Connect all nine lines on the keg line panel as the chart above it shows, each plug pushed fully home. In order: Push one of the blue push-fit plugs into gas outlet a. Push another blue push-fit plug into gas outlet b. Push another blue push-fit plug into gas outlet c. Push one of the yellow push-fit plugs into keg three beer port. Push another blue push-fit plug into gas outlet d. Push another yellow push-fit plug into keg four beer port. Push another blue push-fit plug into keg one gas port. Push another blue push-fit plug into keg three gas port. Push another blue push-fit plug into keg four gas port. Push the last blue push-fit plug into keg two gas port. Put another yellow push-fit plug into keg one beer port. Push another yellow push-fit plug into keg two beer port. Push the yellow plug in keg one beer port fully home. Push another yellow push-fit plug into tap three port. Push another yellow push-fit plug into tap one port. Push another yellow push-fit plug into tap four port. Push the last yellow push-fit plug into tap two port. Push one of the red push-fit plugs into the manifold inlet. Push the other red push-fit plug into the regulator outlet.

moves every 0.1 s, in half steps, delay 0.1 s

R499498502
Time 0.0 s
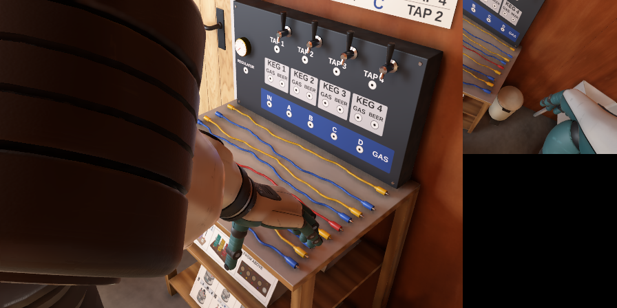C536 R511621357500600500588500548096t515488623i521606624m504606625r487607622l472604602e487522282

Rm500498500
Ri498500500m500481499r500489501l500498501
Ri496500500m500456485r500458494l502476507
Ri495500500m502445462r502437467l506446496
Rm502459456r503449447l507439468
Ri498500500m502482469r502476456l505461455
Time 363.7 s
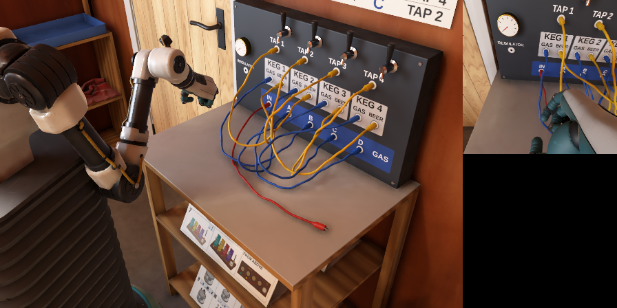C536 R473649525477589539593509535014t517526607i517568608m506544574r490541566l479539559e427662454

R498456501e500452494
R498456501e500454494
R498454501e500452494
R498456499e498452492
R498462499e497454489
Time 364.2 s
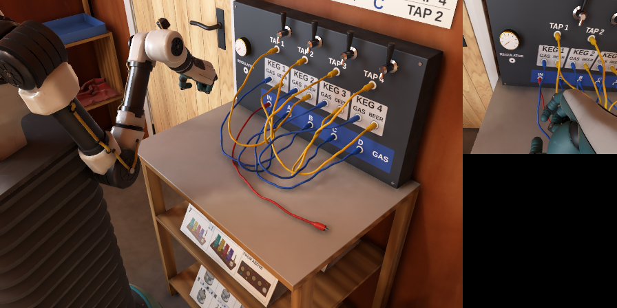C536 R473639525477589539593509535014t517526607i517568608m506544574r490541566l479539559e427650453

R496474499e494462487
R496490501498500501500e497480490
hold
R498498501
hold
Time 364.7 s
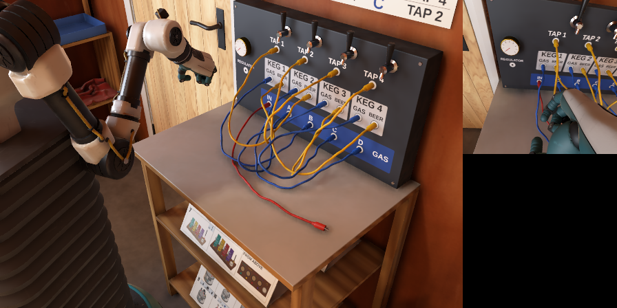C536 R472635525476589539593509535014t517526607i517568608m506544574r490541566l479539559e425645451

hold
hold
R505506482494498493500
R513520461486496488500
R526538434476492482500
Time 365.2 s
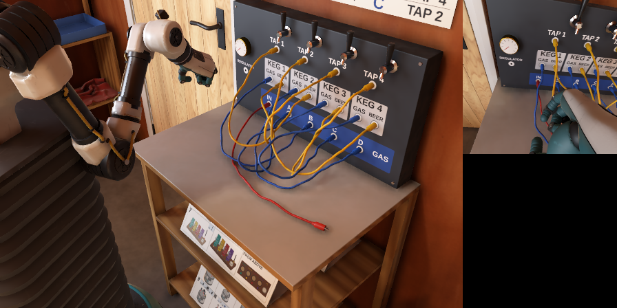C536 R474637521479592534593507536014t517526607i517568608m506544574r490541566l479539559e426646448

R533548417468490478500
R538558403463490474500
R538562399462492470500
R538562397463492467500
R540562398464492469500
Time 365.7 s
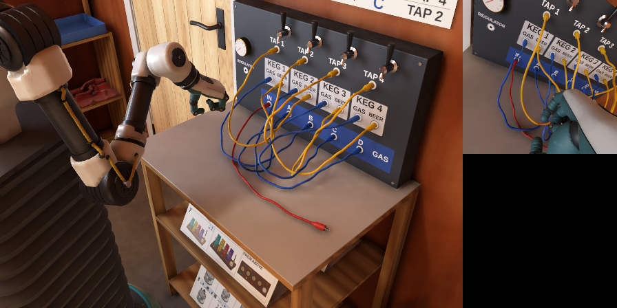C536 R484651500497600508591499541014t517526607i517568608m506544574r490541566l479539559e431647429

R542562397464492469500
R547564398464492469500
R551560399464492469500
R558558401466490471500
R567554405469488474500
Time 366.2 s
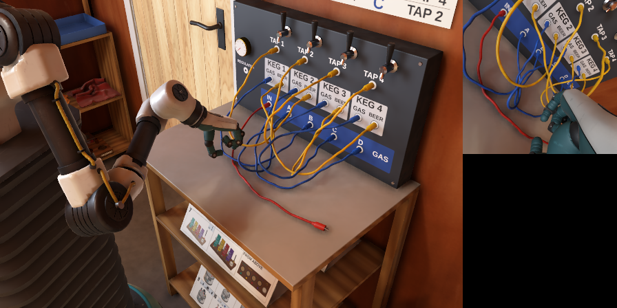C536 R498668471526594477586489551014t517526607i517568608m506544574r490541566l479539559e437637395

R575550409472484477500
R587542413473482481500
R595534419475478487500
R606524430479472492500
R613516439482468497500
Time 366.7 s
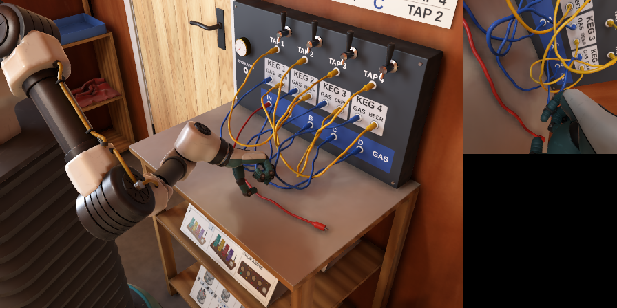C536 R521678449544582464573490567014t517526607i517567608m506544574r490541566l479539559e457611379

R615512446484468501500
R612508449484470501500
R590504460487474500500
R566502470492480500500
R535500483
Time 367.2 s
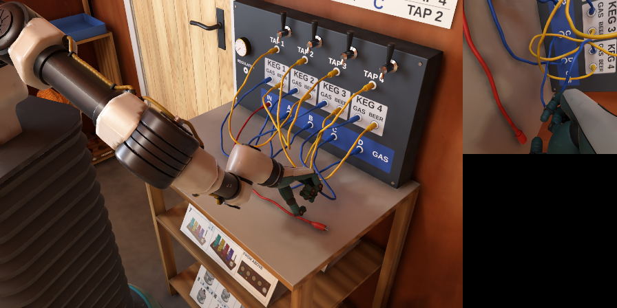C536 R545681438552578466557498582014t517526607i517567608m506544574r490541566l479539559e471593382

R513496494498496499500
hold
hold
hold
hold
hold
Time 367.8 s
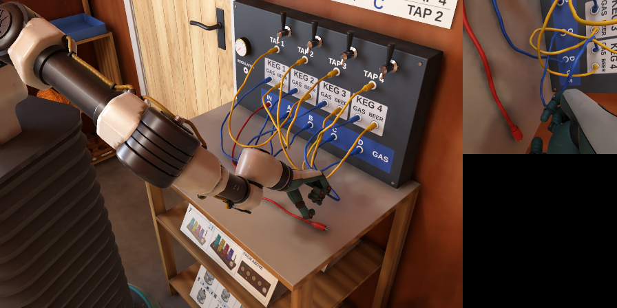C536 R548681437553578466554500584014t517526607i517567608m506544574r490541566l479539559e472593383

hold
R498494501
hold
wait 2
R503508495493502492500
R507526489486504481500
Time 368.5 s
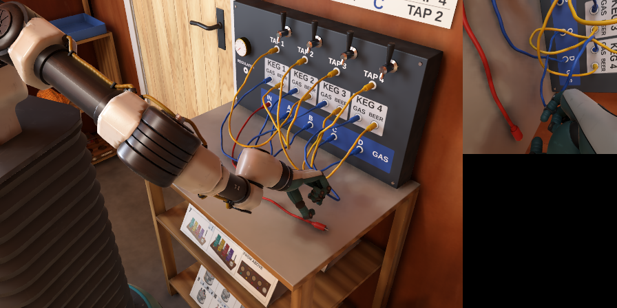C536 R548681437553578466554499584014t517526607i517567608m506544574r490541566l479539559e472592383

R507544488482506474500i500500501
R507550489481506472500
R503548495486504481500
R500540500
R501518502i500500499
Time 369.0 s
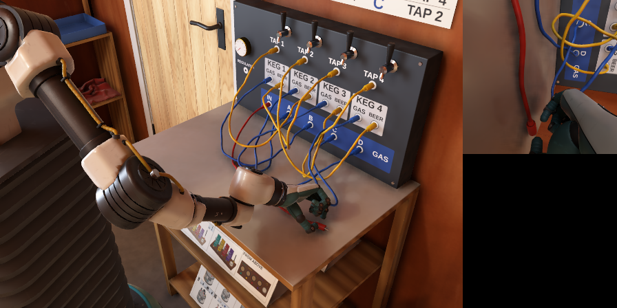C536 R550690434564563455558500582014t517527607i517568609m506544574r490541566l479539559e457619387

hold
R498498501
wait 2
R499496502t501505500i501495500
R497494503
R497492503
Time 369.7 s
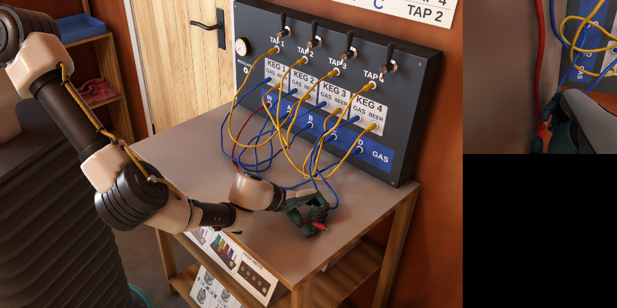C536 R550693434564562455557500582013t517527606i517567608m506544574r490541566l479539559e456622389

Ri500495500
Ri500495500
Rt500497500i500495500
Rt500496500i501495500
Rt500501499i500498499
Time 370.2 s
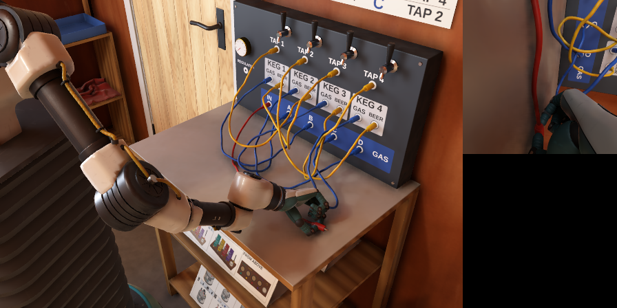C536 R550692434564562455557500582005t518531606i518559608m506544574r490541566l479539559e456621389

Rt501507498i501496497m500500498r500500498l500500499
Rt501511497i501494496m500500497r500500497l500500497
Rt501510496i502492496m500500497
Rt501510496m500500497r500500497
Ri502491495m500500497r500500497l501501498
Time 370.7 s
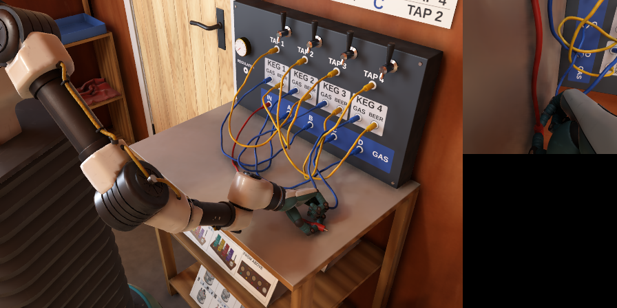C536 R550692434564562455557500582003t518533606i519558608m506544571r490541563l479540557e456621388

Rt501508496i501492495m500500498r500500498
Rt500503498i499497497m500500501r500500501l500500501
Rt500498500i498504499m500500505r500499503
Rt500496501i499506500m500500505r500498503
Rt499495502i499506501m500500503r500500502l500500502
